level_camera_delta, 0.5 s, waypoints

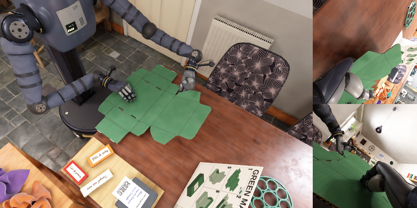R -72 853 594, 68 62 -39, 54 -79 -31, 0, tips 12 52 121, 21 51 126, 3 55 128, -14 51 123, -28 49 109. L 178 779 569, -59 -9 -80, -28 -91 31, 72, tips 15 -4 125, 21 -91 125, 4 -91 125, -13 -91 122, -28 -92 108. Base. Camera 1612, 5 84 54, 100 -6 0

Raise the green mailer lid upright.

R501518499502500503500t504497501i499493498m501490496r501495498l500500500 L485485510481504480494t500495500i500502500m500500501r500502500l500506501 B501500500
